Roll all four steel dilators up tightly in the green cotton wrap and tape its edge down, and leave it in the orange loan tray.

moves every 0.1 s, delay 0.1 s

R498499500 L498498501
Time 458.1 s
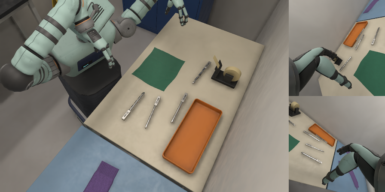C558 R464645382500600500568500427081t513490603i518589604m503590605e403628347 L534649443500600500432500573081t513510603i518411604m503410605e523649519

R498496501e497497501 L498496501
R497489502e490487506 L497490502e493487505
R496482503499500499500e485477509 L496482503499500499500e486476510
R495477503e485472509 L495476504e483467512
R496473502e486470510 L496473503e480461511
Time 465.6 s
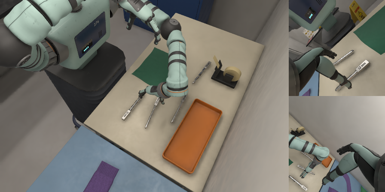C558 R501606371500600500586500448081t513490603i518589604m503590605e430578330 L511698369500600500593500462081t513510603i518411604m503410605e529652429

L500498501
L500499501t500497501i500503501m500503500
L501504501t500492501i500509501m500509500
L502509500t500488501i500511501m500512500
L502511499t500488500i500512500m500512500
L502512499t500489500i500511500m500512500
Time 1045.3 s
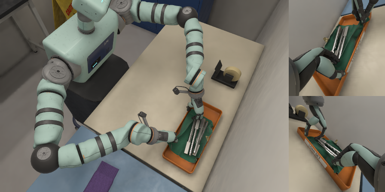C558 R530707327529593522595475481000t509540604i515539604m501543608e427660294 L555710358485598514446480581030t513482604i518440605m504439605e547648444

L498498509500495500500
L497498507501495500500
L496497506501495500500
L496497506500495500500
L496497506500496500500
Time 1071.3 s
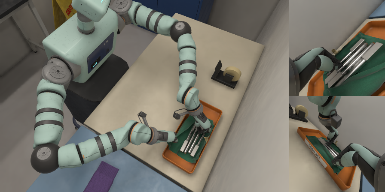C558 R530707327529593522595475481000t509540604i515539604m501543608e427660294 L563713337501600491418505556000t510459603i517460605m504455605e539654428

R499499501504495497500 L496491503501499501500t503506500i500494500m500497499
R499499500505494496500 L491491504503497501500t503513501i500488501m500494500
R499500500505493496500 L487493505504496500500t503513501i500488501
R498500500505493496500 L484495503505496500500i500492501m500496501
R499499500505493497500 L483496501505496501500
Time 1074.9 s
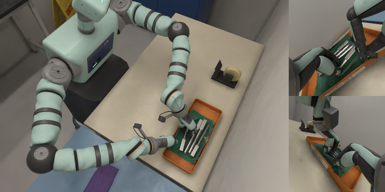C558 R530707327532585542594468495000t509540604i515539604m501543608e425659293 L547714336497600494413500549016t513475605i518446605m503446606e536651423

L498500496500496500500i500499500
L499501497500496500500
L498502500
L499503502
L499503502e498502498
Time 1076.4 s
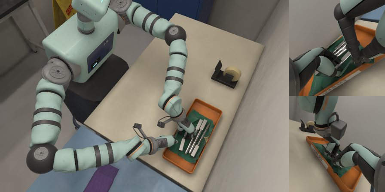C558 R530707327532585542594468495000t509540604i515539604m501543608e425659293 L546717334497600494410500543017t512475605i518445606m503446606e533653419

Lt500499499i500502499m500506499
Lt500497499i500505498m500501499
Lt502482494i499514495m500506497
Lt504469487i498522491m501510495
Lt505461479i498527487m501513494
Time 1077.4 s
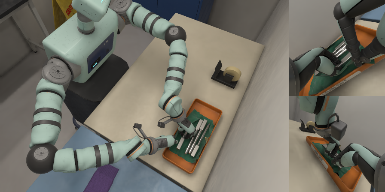C558 R530707327532585542594468495000t509540604i515539604m501543608e425659293 L546717334497600494410500543007t511471604i517452606m505451605e533653419

L500494501499501500500
L501494501499503500500
L502495501500504500500
L502495500500505500500
L502493499500505500500
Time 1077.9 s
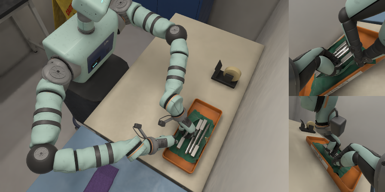C558 R530707327532585542594468495000t509540604i515539604m501543608e425659293 L547715333497600494412500547007t511470604i517452606m505450606e534653420

L503491498500504500500
L503490498500504500500
L503490498500503500500
L503491499499503500500
L501493500
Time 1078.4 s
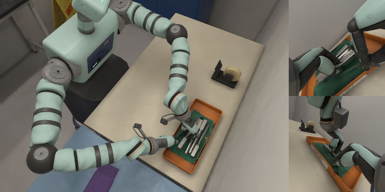C558 R530707327532585542594468495000t508540604i515539604m501543608e425659293 L549712332496600494415500553007t510470604i517452606m505450606e534652421

L500496501
hold
hold
R499499502502499496500 L500498501501499499500
R498500502504498491500 L500497501502499499500
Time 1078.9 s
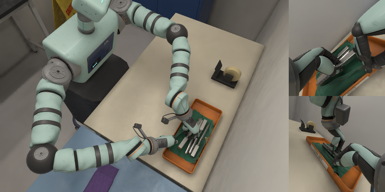C558 R530707327532585543594467495000t508540604i515539604m501543608e425659293 L549711331496600494416500555007t510470604i517452606m505450606e534652421

R497501502505498489500 L500497500502499499500
R496500501506498488500 L500497500502498498500
R496500501506498489500 L501497500502498498500
R497500501505498491500 L500497500502499498500
R499499501503499494500 L500497501503498498500
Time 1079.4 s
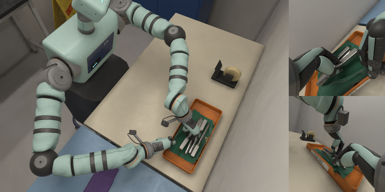C558 R529708327546571553586449494000t508540604i515539604m501543608e417682296 L550711330499600498415500552007t510470604i517452606m505450606e532652418

L502497501
L502498499502497499500
L503498499502496499500
L504498498501496499500
L505498497500495499500
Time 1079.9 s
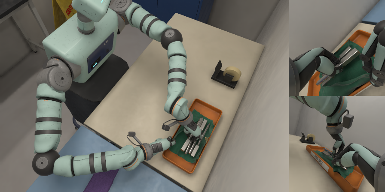C558 R529708327548569554585447493000t508540604i515539604m501543608e416685297 L551711329501600502412500548006t510470604i517452605m505450606e529653415

L506498497499495499500
L506498497499495499500
L505498497499495499500m499514493
L505498498499495499500
L505500499499497499500
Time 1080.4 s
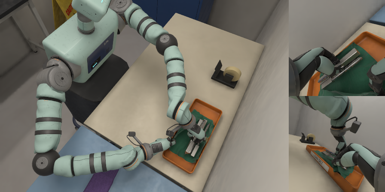C558 R529708327548569554585447493000t508540604i515539604m501543608e416685296 L555711327502600501408501539005t509470604i517454605m504450606e524655410

L505502499498498500500
hold
hold
hold
hold
hold
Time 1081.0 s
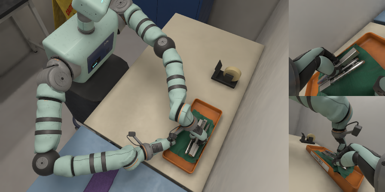C558 R529708327548569554585447494000t508540604i515539604m501543608e416685296 L557712325502600500407502536005t509469604i517454605m502451605e521657408

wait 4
L499498503500499499500
hold
L498499502499499499500
hold
hold
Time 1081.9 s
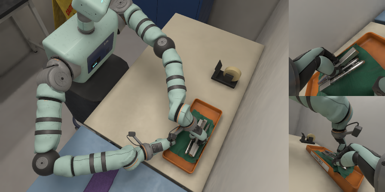C558 R529708327548569554585447493000t508540604i515539604m501543608e416685296 L557712325503600499406503535004t509469603i517454605m502451605e521657408

L500498503500499499500t507477487m501508496
hold
L499499502
L499498502499500500500i499517491
Lm502509495
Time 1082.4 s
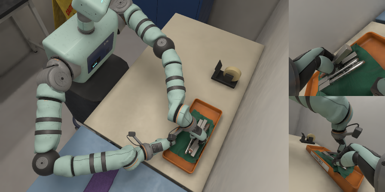C558 R529708327548569554585447493000t508540604i515539604m501543608e416685296 L557713325504600499406504534000t510459600i517461602m502457603e521658408

Li499517490
Lt508477486i499518489m502509496
L499498503t506482490i499514492m501506497
Lt502494497i500504498m500502499
Lt499500500i500499500m499500499
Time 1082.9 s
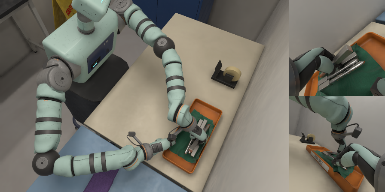C558 R529708327548569554585447494000t508540604i515539604m501543608e416685296 L557713325504600499406504534000t510459601i517461603m504456604e521658408

Lt500501500i500499500m499499499
Lt500501500i500499500m499498500
Lt500502500i500499500m500498500
Lt501507501i500494500m500495500
Lt502513502i500487501m500492501
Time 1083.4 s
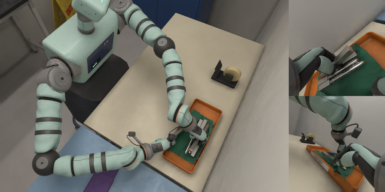C558 R529708327548569554585447493000t508540604i515539604m501543608e416685296 L557713325504600499406504534000t509462601i518457604m502454604e521658408

Lt503514502i500485500m500491501
Lt503514502i500491501m501493501
Lt503510501m501495500
Lt502504501m501498500
Lt500499500i500501500m501500500
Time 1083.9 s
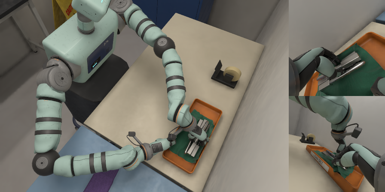C558 R529708327548569554585447494000t508540604i515539604m501543608e416685296 L557713325504600499406504534024t513480604i518443605m503443605e521658408

L499499502t499496500i500501500m500502500
hold
hold
hold
Rt506514495i501490496 L498496503t500503500i500496500m500496500
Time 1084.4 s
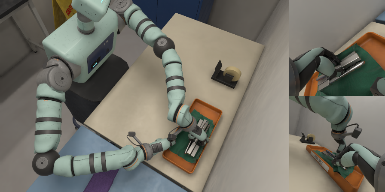C558 R529708327548569554585447493000t508540604i515539604m501543608e416685296 L557713325504600499406504534021t513478604i518444605m503444605e521658408

Rt506515494m503489494 L497493504t500504500i500495500
Rt506516494 L497489504t500504500m500496500
Ri500490495 L498485503
L497484506500502500500
L495485511500505500500
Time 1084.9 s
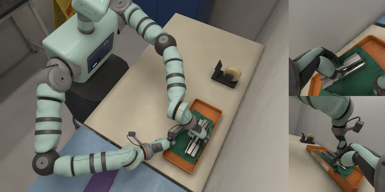C558 R529708327548569554585447494000t509541604i517537604m501543608e416685297 L556708326504600499406504534029t512481604i518439605m503440605e522655409

L497487517500507501500e519484518
L501490522500507501500
L508494525500506501500
L514497526499504501500
R500498503498502503500 L517499526499504501500
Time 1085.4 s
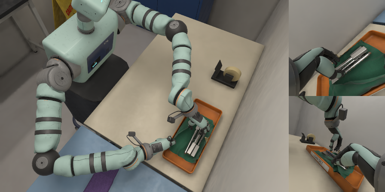C558 R529708327548569554585447494000t509541604i517537604m501543608e416685297 L558704337503600497411504546030t512482604i518439605m503439605e536647424

R501497503496503505500 L518501524500504501500
R501497503496504506500 L518504517
R501497503496504506500 L517508509500502500500
R502497505496503506500 L512510504
R500497503496504506500 L506511502
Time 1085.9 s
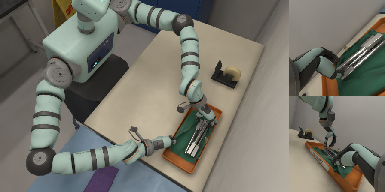C558 R530708328544577547589454491000t509541604i517537604m501543608e420668293 L567707345502600497413504550030t512482604i518439605m503439605e541648432

R499497502496504506500 L502511502
R499496500495504507500 L500509502
R500497501495504507500 L499505501
R500497501495505507500
R500498501495504507500
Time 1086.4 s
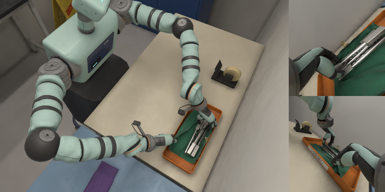C558 R530707328539584538592463487000t509541604i517537604m501543608e432639297 L568712345502600497413504550030t512482604i518439605m503439605e541652431

R500497501496504506500
hold
hold
hold
R499498501499500500500
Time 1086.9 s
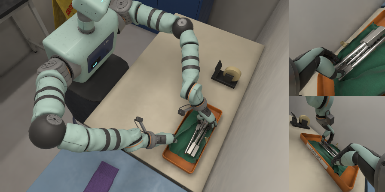C558 R530707327535588532594469484000t509541604i517537604m501543608e438628303 L568712344503600497413504550030t512482604i518439605m503439605e541652431

hold
hold
hold
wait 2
L500499501
hold
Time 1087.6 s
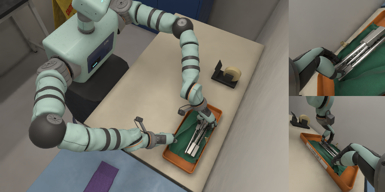C558 R530707327535588532594469485000t509541604i517537604m501543608e439628303 L568712344503600497413504550030t512482604i518439605m503439605e541652431

hold
hold
L499498502500500501500
L498498502500500502500
L498498502500500502500
L499498502500501502500
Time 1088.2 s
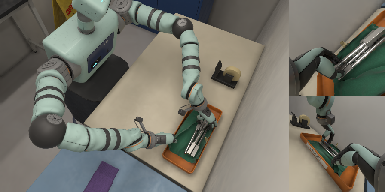C558 R530707327535588532594469485000t509541604i517537604m501543608e439628303 L568712344501600497413502550030t512482604i518439605m503439605e541652431

L499498502500501502500
L498498502500500502500
L497498503501500502500
L496498504
L495498504
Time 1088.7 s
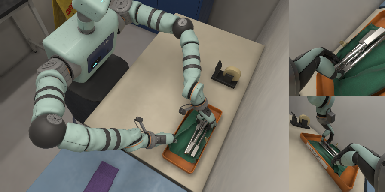C558 R530707327535588532594469485000t509541604i517537604m501543608e439628303 L567712345497600498414498551030t512482604i518439605m503439605e542652432

L495498504
L495498504
L495498504
hold
hold
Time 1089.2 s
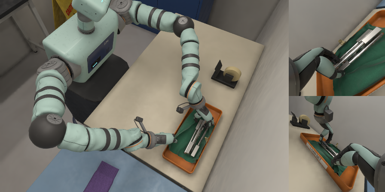C558 R530707327535588532594469485000t509541604i517537604m501543608e439628303 L565712346497600498414498551030t512482604i518439605m503439605e542652433

L499499502
hold
hold
hold
R499499501501500497500 L499491501t500503500i500497500m500497500
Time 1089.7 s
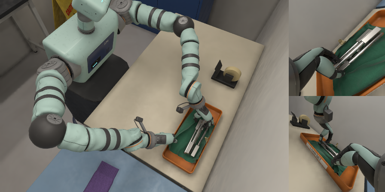C558 R530707327535588532594469485000t509541604i517537604m501543608e439628303 L564712347497600498414498551030t512482604i518439605m503439605e542651433

R498500501502500494500 L499484501t500509500i500492500m500491500e498490499
R497500500502500493500 L497479499498500500500t500514500i500487500m500486500e499489500
R496499500501500492500 L493477497497500499500t500518500i500483500m500483500
R497499500502500492500 L490477493496501499500t500519500i500482500m500482500
R497499501502500492500 L487479489495501500500t501517499i500486500m500484500
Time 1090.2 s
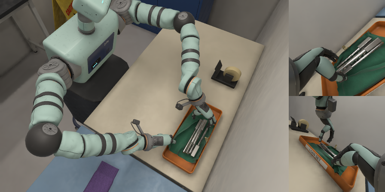C558 R529707327545583534589459483000t509541604i517537604m501543608e434634299 L563703345498600495414501551060t512497605i518424605m503424605e542647434

R497500501502501493500 L484487483495501501500i500491499
R498500501502501494500 L483494478495501502500i500496499
R499499501501500496500 L483497475495500504500
L483499475495500504500t500501500
L486504479496500503500
